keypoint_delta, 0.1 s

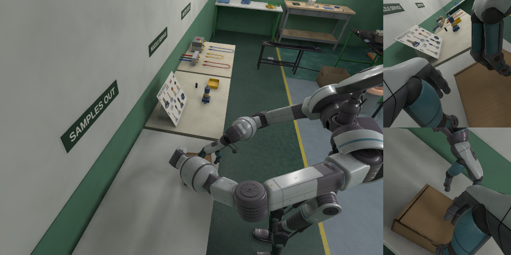R 170 1057 916, -1 100 0, -100 -1 2, 54, tips 21 20 153, 30 95 155, 6 94 154. L -3 1077 919, -1 99 17, 4 17 -98, 50, tips 21 -23 153, 30 -93 155, 6 -93 154. Base. Camera 1166, 4 65 76, 100 -6 0

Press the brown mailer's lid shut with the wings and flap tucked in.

R504474508505500499496500500t500500501i500501500m499502500 L504470475501499505502501496t500500500i500500500m500500500 B500500500
